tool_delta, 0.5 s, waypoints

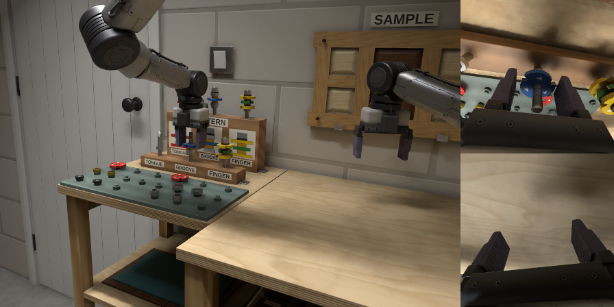R 358 196 856, 0 100 0, 100 0 -8, 94. L -109 233 1078, 0 100 0, 88 0 -47, 58. Base. Camera 325, 1 24 97, 100 -3 0

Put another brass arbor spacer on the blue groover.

L455495478500500500500 B500500500
